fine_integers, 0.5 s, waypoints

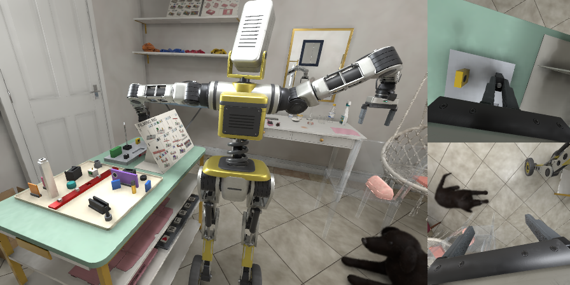R 192 -649 339, 0 0 -100, 0 100 0, 110. L 364 617 68, 20 -3 -98, -14 -99 0, 15. Base. Camera -814 18 560, 92 11 -37, 13 -99 4
19210,-64937,33853,4,31414,3,11000,36435,61738,6772,31043,-2182,3206,1474,0,0,0

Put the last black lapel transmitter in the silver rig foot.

19202,-64946,33853,6,31411,3,11000,36377,61806,6302,31072,-2225,3232,0,-1,2,4
